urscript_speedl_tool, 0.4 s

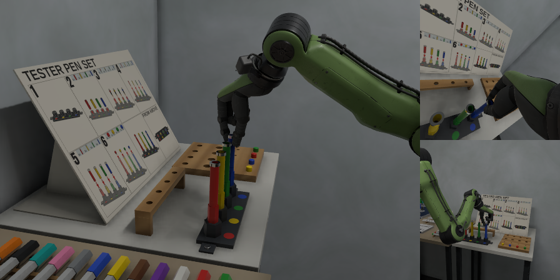R 49 226 703, -2 100 2, -54 -3 84, 2, tips 14 35 125, 17 59 126, 6 44 71, -10 41 64. Camera 1208, 1 31 95, 100 -3 0

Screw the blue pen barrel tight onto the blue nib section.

speedl(in_tool([0.000, 0.000, 0.000, 0.00, 0.00, 0.00]), a=5)
rq_move(233)
set_thumb([-0.006, -0.033, 0.005])
set_index([-0.007, 0.030, 0.006])
set_middle([0.000, 0.000, 0.000])
set_ring([0.000, 0.000, 0.000])
